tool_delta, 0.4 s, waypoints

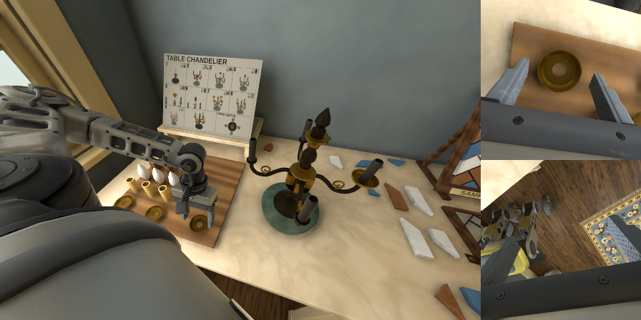R 439 69 -145, 0 100 0, 80 0 -60, 110. L -129 460 226, -7 97 -24, -96 0 29, 75. Base. Head 36 44. Camera 510, 0 69 72, 100 0 0

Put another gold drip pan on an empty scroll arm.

R500500500 L495499520499500500500
